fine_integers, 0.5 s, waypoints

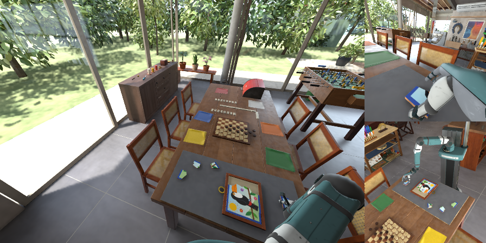R 460 -441 808, 57 -3 -82, 7 -99 8, 55, tips 15 -1 124, 15 95 126, 6 43 74. Base. Camera 26 183 1715, 79 9 -61, 11 -99 0
45960,-44138,80817,29375,1439,9217,5525,1508,-116,12449,1531,9503,12573,648,4316,7385,0,0,0

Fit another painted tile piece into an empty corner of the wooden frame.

46339,-43346,80942,27589,9665,1886,5563,1512,-78,12445,1537,9530,12569,650,4327,7344,5,0,0
